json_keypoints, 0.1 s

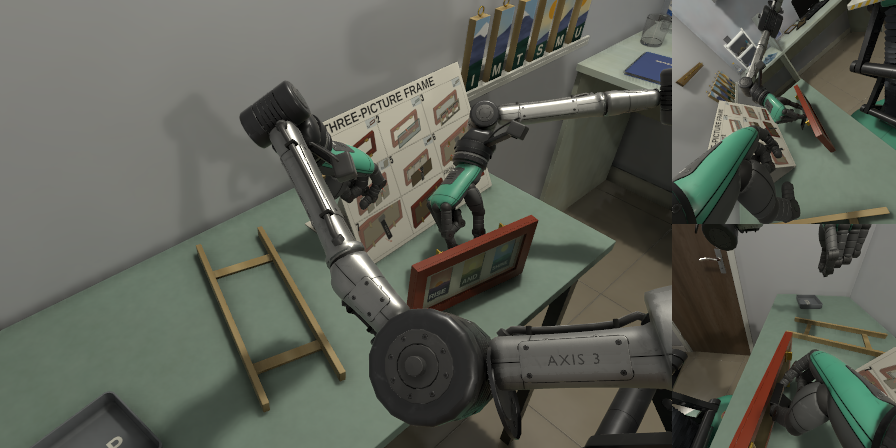R 419 -59 103, -53 20 -82, 36 93 0, 15, tips 16 26 124, 16 67 125, 6 45 62, -10 43 56, -22 41 51. L 521 134 233, 1 0 -100, 18 98 0, 22, tips 16 -21 106, 17 -72 108, 7 -43 74, -10 -40 66, -22 -39 59. Base. Camera 134 622 743, 49 -58 -64, -76 -65 0
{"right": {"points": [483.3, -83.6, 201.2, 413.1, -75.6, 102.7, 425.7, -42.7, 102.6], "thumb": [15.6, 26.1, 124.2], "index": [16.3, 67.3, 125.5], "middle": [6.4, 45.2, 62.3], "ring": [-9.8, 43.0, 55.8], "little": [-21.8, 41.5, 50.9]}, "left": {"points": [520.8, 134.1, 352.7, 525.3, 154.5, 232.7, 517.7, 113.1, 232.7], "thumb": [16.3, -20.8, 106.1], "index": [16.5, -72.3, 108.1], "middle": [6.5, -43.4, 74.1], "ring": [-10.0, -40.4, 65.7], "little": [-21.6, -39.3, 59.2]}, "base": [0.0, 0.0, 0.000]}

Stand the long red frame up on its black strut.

{"right": {"points": [500.0, -89.4, 194.5, 426.1, -72.0, 101.0, 433.4, -53.0, 101.0], "thumb": [20.2, 56.0, 113.1], "index": [20.0, 37.2, 113.4], "middle": [6.5, 44.5, 63.1], "ring": [-10.1, 43.0, 56.1], "little": [-21.2, 40.6, 51.7]}, "left": {"points": [521.0, 134.2, 352.7, 525.5, 154.7, 232.7, 517.8, 113.1, 232.7], "thumb": [16.2, -20.7, 106.1], "index": [16.3, -72.3, 108.1], "middle": [6.6, -44.1, 73.5], "ring": [-10.1, -40.5, 65.7], "little": [-21.1, -39.3, 58.8]}, "base": [-0.1, 0.1, 0.000]}
